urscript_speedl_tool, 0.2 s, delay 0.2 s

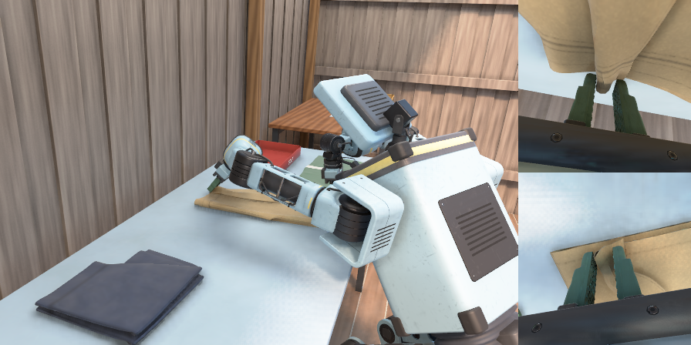R 311 610 1446, 14 99 -5, -35 0 -94, 20. L -154 605 1490, -57 80 21, -35 -1 -94, 20. Base. Camera 636, 1 34 94, 100 -4 0

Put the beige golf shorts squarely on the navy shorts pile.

speedl(in_tool([-0.001, -0.024, -0.008, 0.00, 0.00, 0.00]), a=5) # right
rq_move(163) # right
speedl(in_tool([-0.005, -0.023, -0.007, 0.00, 0.00, 0.00]), a=5) # left
rq_move(161) # left
set_base([0.000, 0.000, 0.00])
